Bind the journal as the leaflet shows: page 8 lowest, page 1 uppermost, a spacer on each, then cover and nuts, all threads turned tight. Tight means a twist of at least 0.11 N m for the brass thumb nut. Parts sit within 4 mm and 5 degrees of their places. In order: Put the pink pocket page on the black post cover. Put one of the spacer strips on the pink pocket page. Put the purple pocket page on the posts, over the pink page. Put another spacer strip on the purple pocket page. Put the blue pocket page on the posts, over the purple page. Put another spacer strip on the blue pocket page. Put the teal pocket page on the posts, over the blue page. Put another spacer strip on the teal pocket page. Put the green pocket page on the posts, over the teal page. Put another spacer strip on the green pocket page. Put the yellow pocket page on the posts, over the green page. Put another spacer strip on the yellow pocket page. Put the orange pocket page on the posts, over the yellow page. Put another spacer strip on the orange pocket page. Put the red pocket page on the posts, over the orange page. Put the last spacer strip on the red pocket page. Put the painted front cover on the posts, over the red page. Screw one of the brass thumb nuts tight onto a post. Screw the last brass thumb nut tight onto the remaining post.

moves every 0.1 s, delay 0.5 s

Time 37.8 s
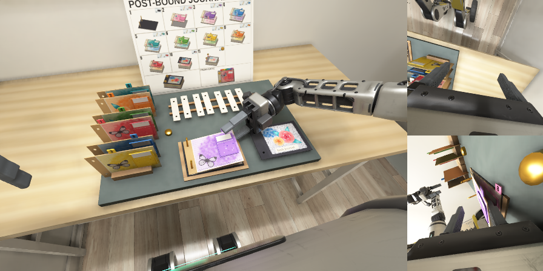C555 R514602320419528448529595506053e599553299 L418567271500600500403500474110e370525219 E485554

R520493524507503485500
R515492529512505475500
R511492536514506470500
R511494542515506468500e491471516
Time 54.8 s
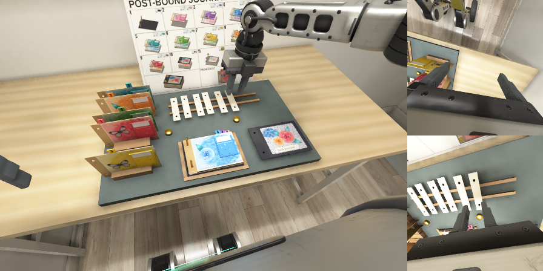C555 R524602365495600498598505521028e578532317 L418567271500600500403500474110e370525219 E485554

R500500500
R500501500
R500507500
R500513500
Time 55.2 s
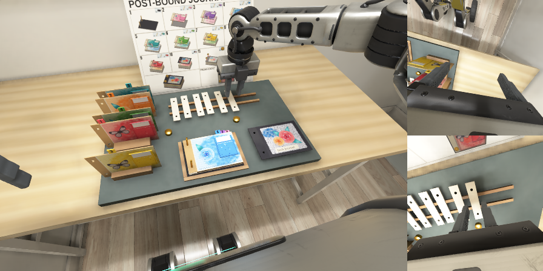C555 R524605366500600500598500520028e575533318 L418567271500600500403500474110e370525219 E485554

R500516500
R500515500
R500509500
R500503500
hold
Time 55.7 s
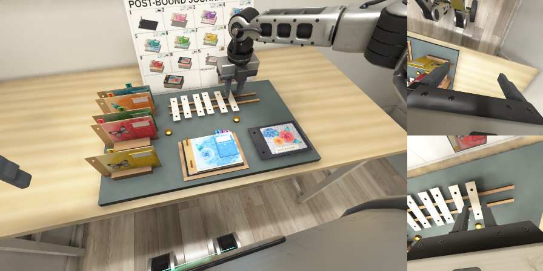C555 R524607366500600500598500520028e575534318 L418567271500600500403500474110e370525219 E485554

R500500500500500500472
hold
hold
hold
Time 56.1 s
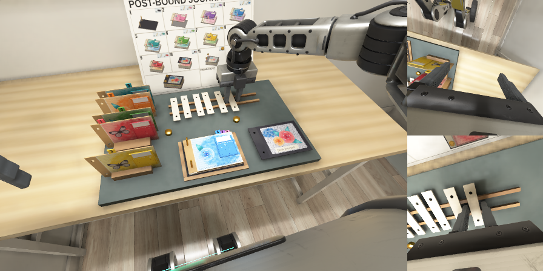C555 R524612366500600500598500520028e574536318 L418567271500600500403500474110e370525219 E485554

R499499499
R498493497
R497486494
R491478484
R484473472
